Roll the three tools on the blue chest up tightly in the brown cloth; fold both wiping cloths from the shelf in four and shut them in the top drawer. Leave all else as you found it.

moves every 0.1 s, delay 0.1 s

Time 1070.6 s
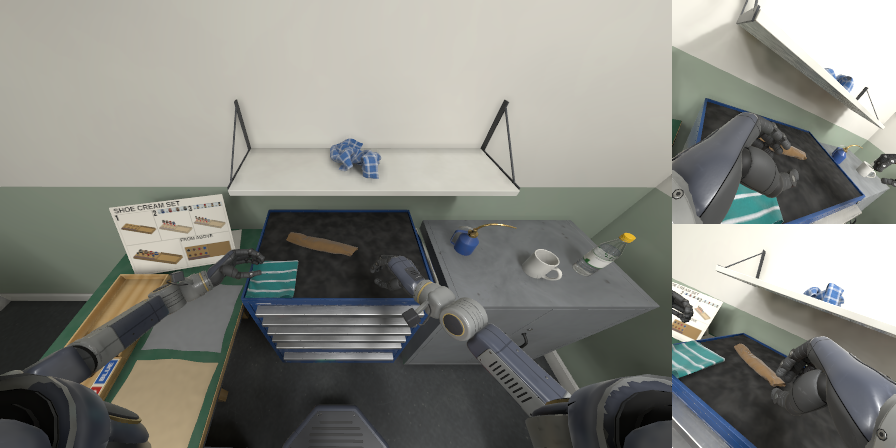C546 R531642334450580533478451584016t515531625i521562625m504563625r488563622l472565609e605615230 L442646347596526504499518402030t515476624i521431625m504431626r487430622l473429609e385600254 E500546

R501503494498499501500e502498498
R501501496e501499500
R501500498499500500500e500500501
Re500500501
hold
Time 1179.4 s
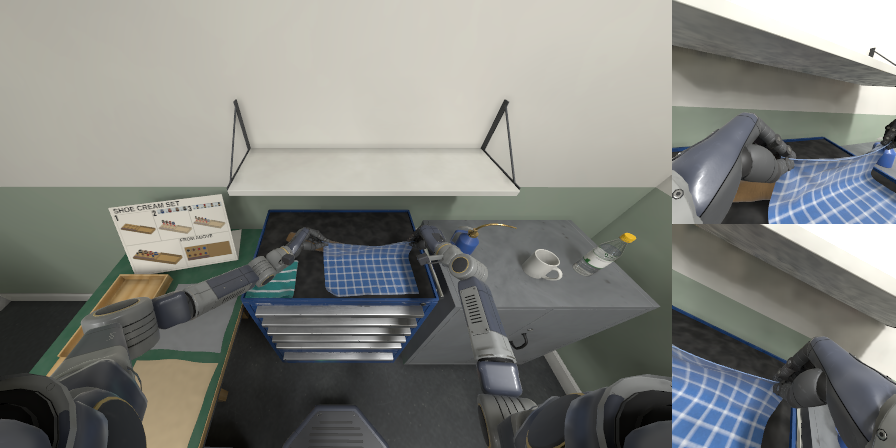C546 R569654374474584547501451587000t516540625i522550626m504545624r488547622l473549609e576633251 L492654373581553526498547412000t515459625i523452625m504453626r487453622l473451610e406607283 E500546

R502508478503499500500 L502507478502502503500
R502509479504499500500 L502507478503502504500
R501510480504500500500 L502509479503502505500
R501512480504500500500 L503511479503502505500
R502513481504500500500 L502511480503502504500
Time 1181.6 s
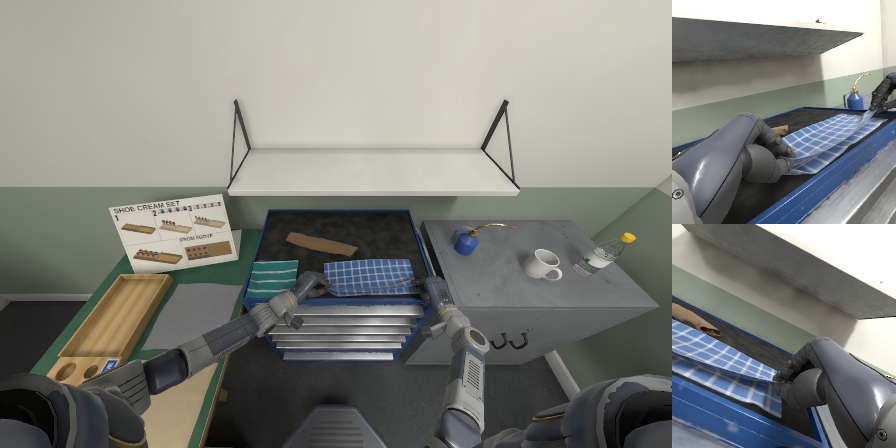C546 R571677349474572565500433574000t516540625i522550626m504545624r488547622l473549609e546636236 L494677346567569529476556421000t515459625i523451625m504453626r487453622l473451610e407621263 E500546

R501503499 L500502501
R501502499 L500502501
R500501498
L500500500
R500500499
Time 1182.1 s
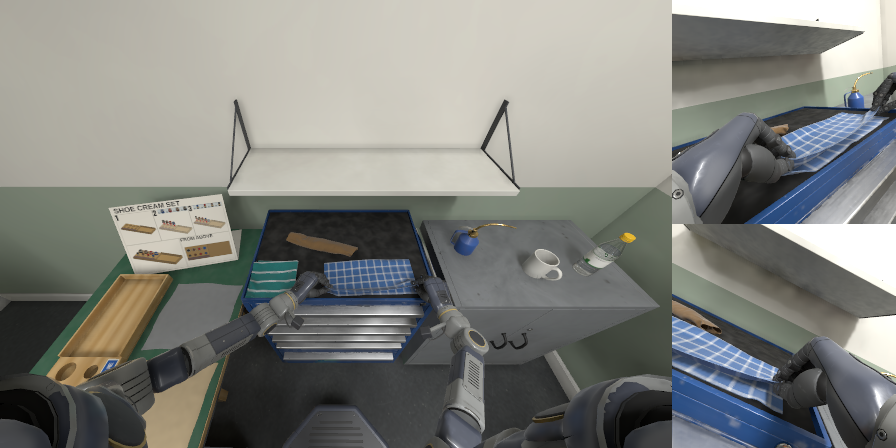C546 R571678349474572565500433574000t516540625i522550626m504545624r488547622l473549609e546636236 L494678347567569529475557421000t515459625i523451625m504453626r487453622l473451610e408621263 E500546

hold
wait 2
Ri497483492
Rt501519492i498490495m500501499r499504500l499503500 Lt502482492i497508496m500502497r500496500l499497500
Rt500503497i499503499m500510500r500506499l499510501 Lt501497498i499494501m499492500r500492500l499491500
Rt499492500i499512501m500514501r500511500l499516501 Lt500508500i499490501m500488501r500489500l499486500
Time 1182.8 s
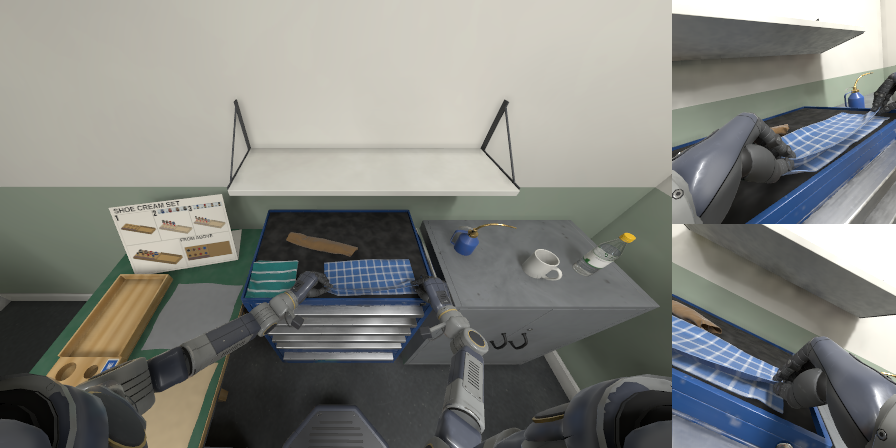C546 R571678349474572565500433574000t516541624i522552626m504546624r487549622l472551609e546636236 L494678347567569529476557421000t514459624i521451625m504452625r487451622l472449609e408621264 E500546

Rt499489500i499511499m500514501r501508500l500512500 Lt501510500i500486500m500487500r500486501l500489500
Rt499489501i499509499m500513501r500509500l501505499 Lt502511500i500485499m500490499r500492500
Rt500495500i500503499m500506500r500506500l501502499 Lt501505500i500493499m500495499r500495499l501497500
Rt500499500m500502500 Lt500501500i500499500m500499500
Ri500499500
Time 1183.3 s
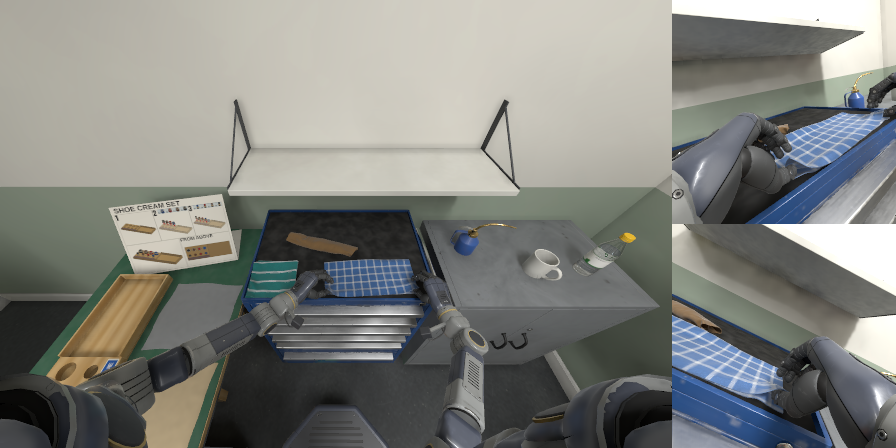C546 R571678349474572565500433574018t515530624i521563625m504564625r488562621l473564609e546636236 L494678347567569529475557421018t515470624i521436625m504437625r487438621l472436609e408621264 E500546

hold
hold
R501499498m500499501 L498499498
R503499497 L496499497
R506498495 L493499496
R509498494 L490499495
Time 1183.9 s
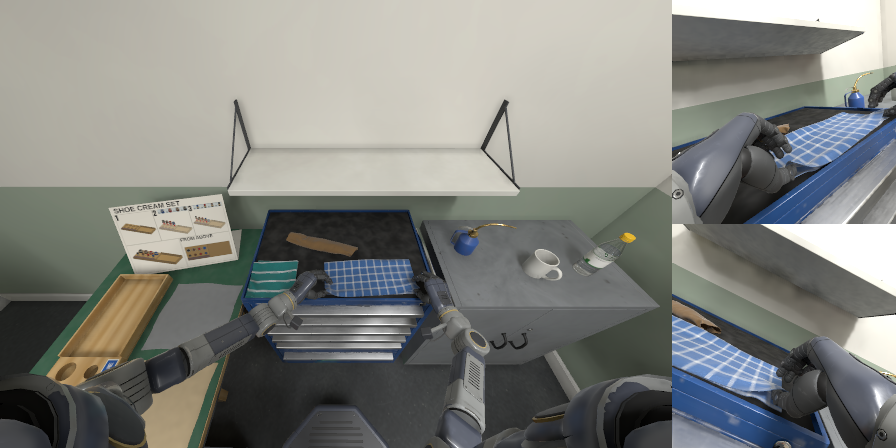C546 R572678348474572565501433574017t515531624i521563625m504562626r488562621l473565609e546636236 L493678346567569529476557421016t515469624i521438625m504438625r487437621l473436609e407620263 E500546

R511496493 L487499494
R512495492 L486497494
R512493492 L487494494
R511492492 L487492494
R509489493 L490489493
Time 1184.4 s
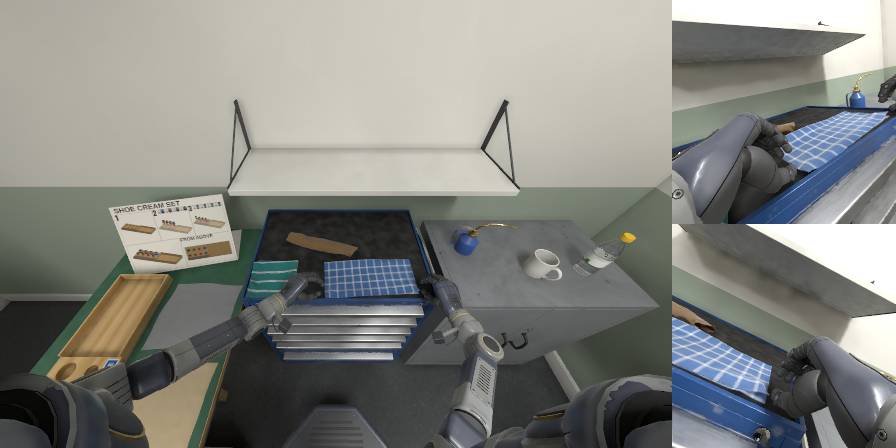C546 R579675344474572565501433574017t515531624i521563625m504562626r488562621l473565609e546636237 L485676343567569529476557422016t515469624i521438625m504438625r487437621l473436609e401617260 E500546

R506487494 L492487493
R505486494 L494486495
R504486495 L495485496
R503487497 L498486496
R502488498 L499488497
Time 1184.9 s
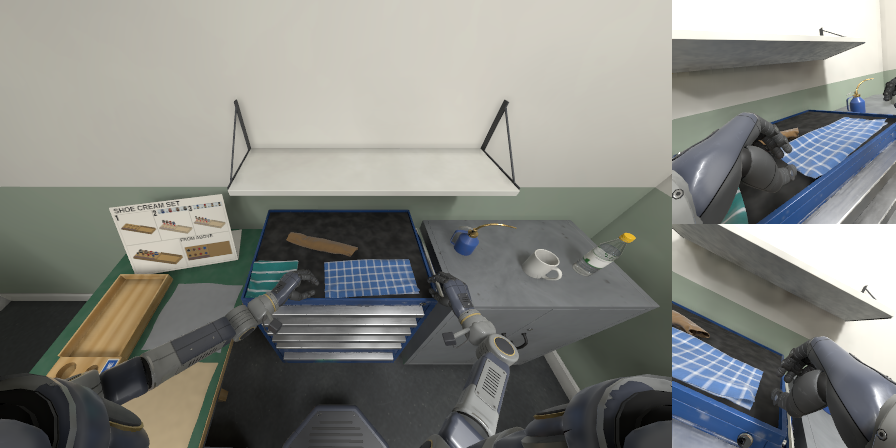C546 R581668342474572565500433574017t515531624i521563625m504562626r488562621l473565609e544636237 L482668341567569529476557421016t515469624i521438625m504438625r487437621l473436609e396613256 E500546

R501491498 L500491498
R500495498 L500494498
R500498499
R500499499 L500499499
hold
hold
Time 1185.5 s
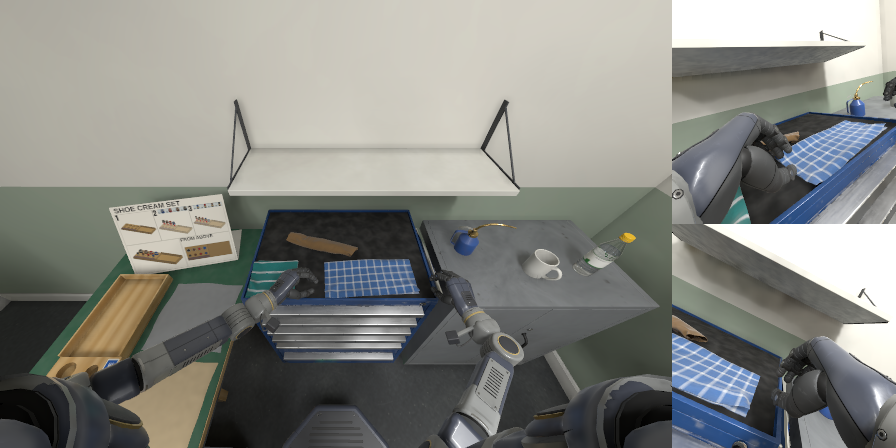C546 R581665342474572565500433574017t515531624i521563625m504562626r488562621l473565609e543636237 L482666341567569529476557421016t515469624i521438625m504438625r487437621l473436609e394612256 E500546

B498500500
B490500500
B476500500
B462500500
B453500500
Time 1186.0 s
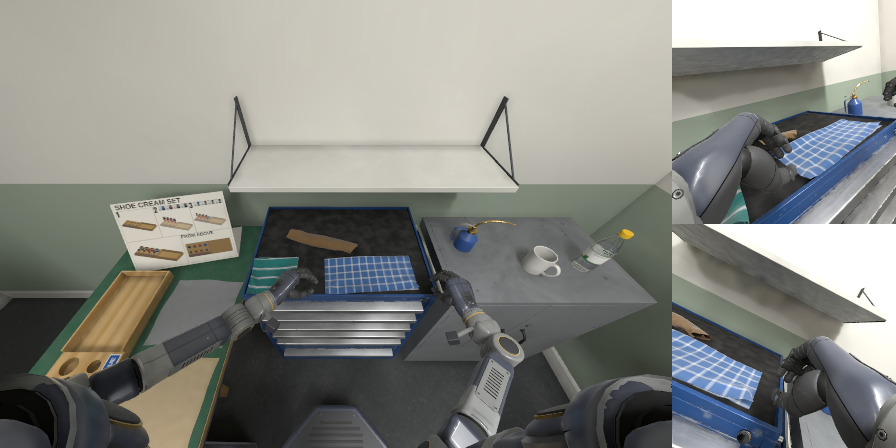C546 R581666340474572564500434575017t515531624i521563625m504562626r488562621l473565609e543636233 L482666339567569528475556421016t515469624i521438625m504438625r487437621l473436609e394611251 E500546

B452500500
B457500500
B469500500
B486500500
hold
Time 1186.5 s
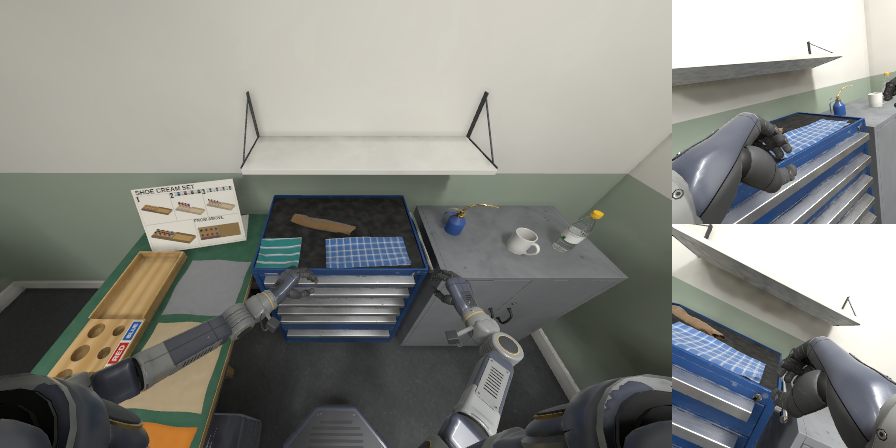C545 R581664344474571565501432574017t515531624i521563625m504562626r488562621l473565609e544636241 L482665343567568530476558422016t515469624i521438625m504438625r487437621l473436609e395612260 E500546

hold
hold
hold
hold
hold
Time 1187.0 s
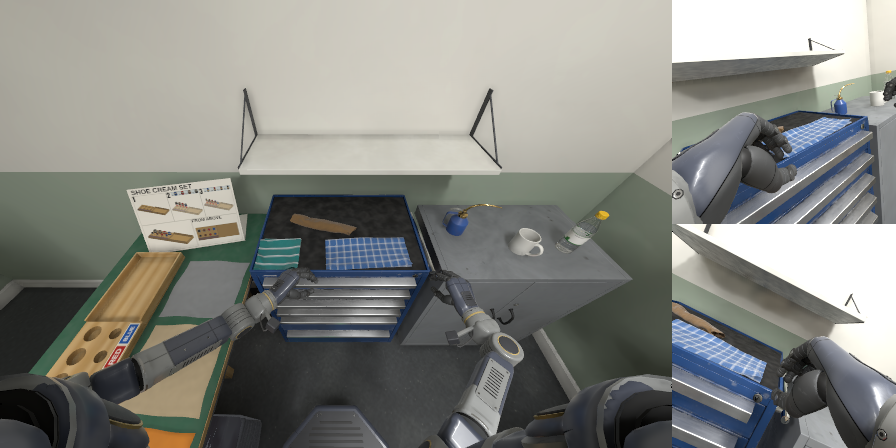C546 R581665341474572565500433574017t515531624i521563625m504562626r488562621l473565609e543636237 L482666340567569529475557422016t515469624i521438625m504438625r487437621l473436609e394612255 E500546

hold
hold
hold
hold
hold
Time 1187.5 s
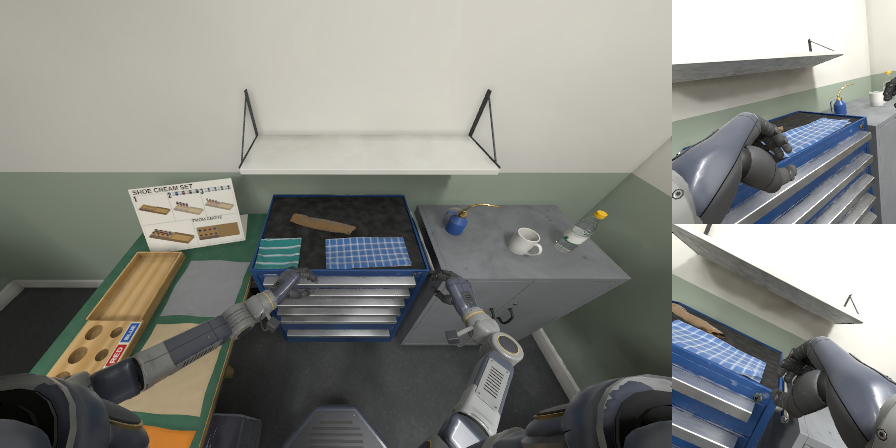C546 R581665342474572565500433574017t515531624i521563625m504562626r488562621l473565609e543636236 L482666341567569529476557421016t515469624i521438625m504438625r487437621l473436609e394612255 E500546

L500498497
Re499506500 Le498504500
R501499499e499510500 Le497506499
Re499511499 Le496507499
Re499511499 Le496507499
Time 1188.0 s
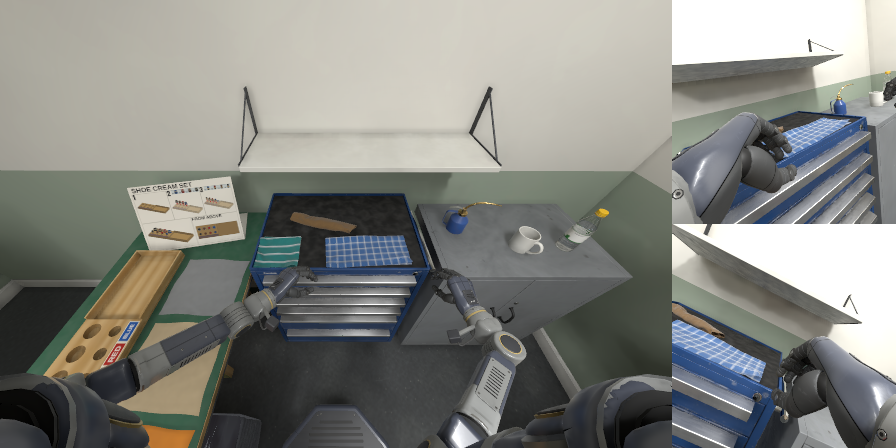C546 R582662342474572565500433574017t515531624i521563625m504562626r488562621l473565609e543636237 L482662341567569529475557421016t515469624i521438625m504438625r487437621l473436609e393610255 E500546

Re499513499 Le495508499
R500498498e499515500 Le495509499
Re500517500 L500498499e494511499
Re501519500 Le494512499
Re502520500 Le494512499
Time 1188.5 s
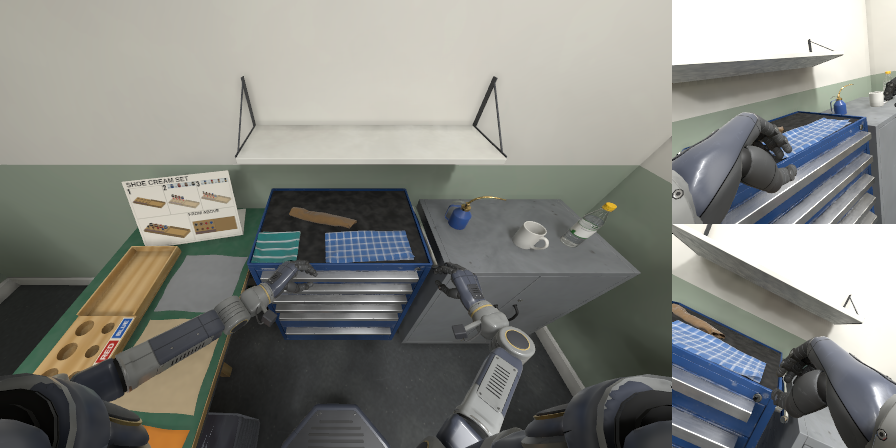C546 R581653342474572565500433574017t515531624i521563625m504562626r488562621l473565609e542636237 L482653341567569529475557422016t515469624i521438625m504438625r487437621l473436609e390607254 E500546

Re502520500 Le494512500
Re503520500 Le494512500
Re504520500 Le495512500
Re504520501 Le495512500
Re505520501 Le495512501
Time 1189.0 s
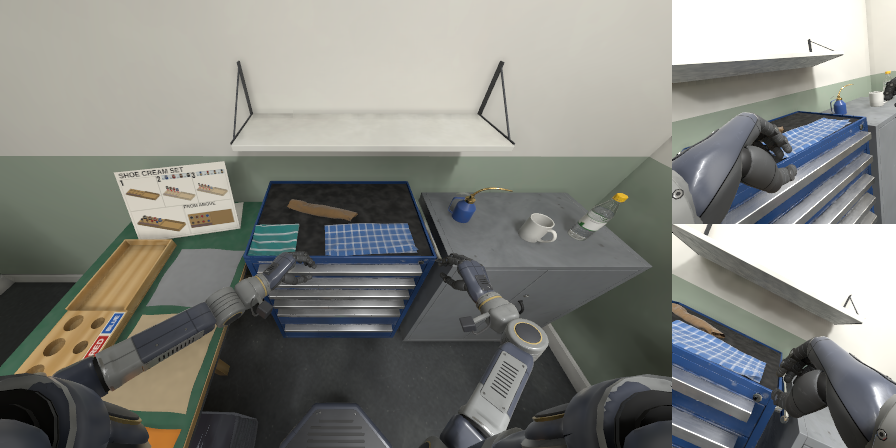C546 R581641342474572565500433574017t515531624i521563625m504562626r488562621l473565609e544636237 L482642341567569529475557421016t515469624i521438625m504438625r487437621l473436609e387603254 E500546

Re506521501 Le495512501
Re507521501 Le495512501
Re507521501 Le495512502
Re508521502 Le495511502
Re509521502 Le496511502
